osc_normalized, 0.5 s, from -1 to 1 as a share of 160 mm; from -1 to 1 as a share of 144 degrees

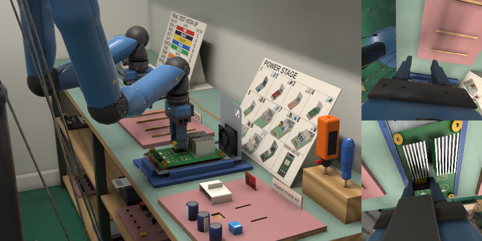R 419 41 76, 0 0 -100, -1 -100 0, 41. L 368 252 137, 0 0 -100, 100 0 0, 50. Base. Camera -138 -1462 704, 33 88 -33, 93 -36 -3

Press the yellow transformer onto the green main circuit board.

[-0.003, 0.001, -0.059, 0.000, 0.000, 0.000, 0.40, 0.000, 0.000, 0.000, 0.000, 0.000, 0.000, -0.07, 0.000, 0.000, 0.000]
